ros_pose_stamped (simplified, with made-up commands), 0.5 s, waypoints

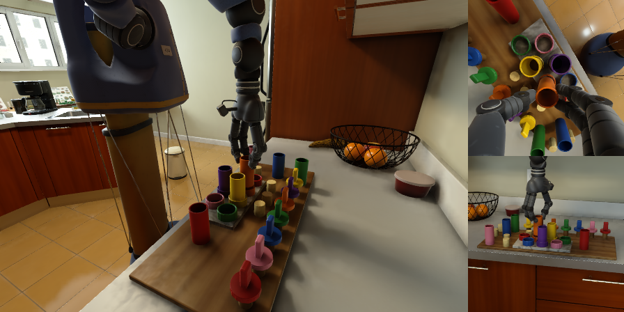R 564 -513 136, 0 -1 -100, -57 82 -1, 32, tips 0 -28 176, 15 26 178, -15 26 178. Base. Camera 616 -1074 365, -15 92 -37, 99 15 -2
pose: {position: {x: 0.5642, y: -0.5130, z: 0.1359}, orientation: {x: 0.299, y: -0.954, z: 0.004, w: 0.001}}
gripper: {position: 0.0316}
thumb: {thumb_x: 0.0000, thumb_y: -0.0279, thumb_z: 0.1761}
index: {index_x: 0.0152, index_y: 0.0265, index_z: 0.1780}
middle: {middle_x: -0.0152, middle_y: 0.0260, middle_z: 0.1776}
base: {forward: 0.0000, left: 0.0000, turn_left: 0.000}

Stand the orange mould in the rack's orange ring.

pose: {position: {x: 0.5641, y: -0.5123, z: 0.1245}, orientation: {x: 0.299, y: -0.954, z: 0.004, w: 0.001}}
gripper: {position: 0.0171}
thumb: {thumb_x: 0.0000, thumb_y: -0.0198, thumb_z: 0.1739}
index: {index_x: 0.0152, index_y: 0.0185, index_z: 0.1760}
middle: {middle_x: -0.0152, middle_y: 0.0208, middle_z: 0.1760}
